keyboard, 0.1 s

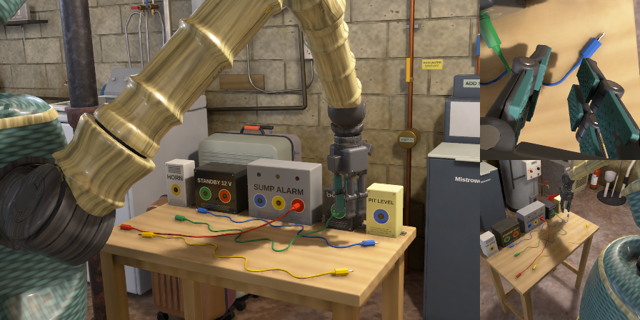R 241 414 1286, 3 100 2, 42 0 -91, 30. Camera 507, -1 22 98, 100 5 0

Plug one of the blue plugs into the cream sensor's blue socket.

> d5 f12 s8 e5
